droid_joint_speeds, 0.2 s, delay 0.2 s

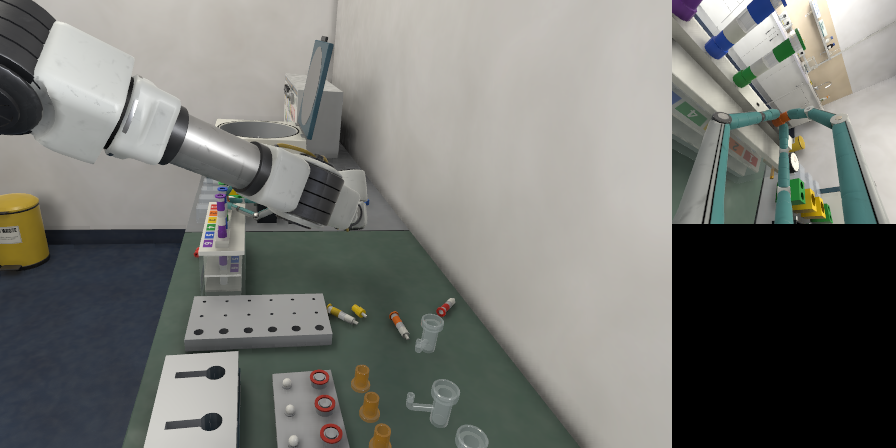R joints 34 59 -47 45 -27 95 123, 534 -392 157, 19 96 -19, 87 -8 49, 14, tips 0 -14 198, 11 5 198, -12 7 198. Torso joints 401. Base. Camera -460 -444 541, 89 -19 -40, -18 -98 8

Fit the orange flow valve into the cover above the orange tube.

[0.00, 0.00, 0.00, 0.00, 0.00, 0.00, 0.00, 0.92, 0.000, -0.046, 0.011, 0.036, 0.021, 0.011, -0.051, 0.040, 0.020, 0.000, 0.000, 0.000, 0.00]
